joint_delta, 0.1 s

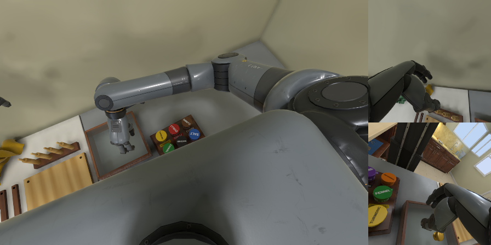R joints 51 17 -72 95 90 -79 -77, 330 111 144, -1 1 -100, -91 41 1, 38, tips 17 19 123, 26 73 125, 6 74 125, -13 40 67. L joints 94 103 -98 116 -116 68 -97, 513 381 368, 2 1 -100, -74 -68 -2, 58, tips 17 -10 123, 27 -84 125, 6 -84 124, -13 -40 67. Torso joints 880. Base. Head -23 69. Camera 102 -21 748, 33 -14 -93, -39 -92 0

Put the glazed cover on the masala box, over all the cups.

R551387509336519472431489t501500500i500499500m500499500r500501500 L499500500499501498499499t500500500i500500500m500500500r500500500 B500500500
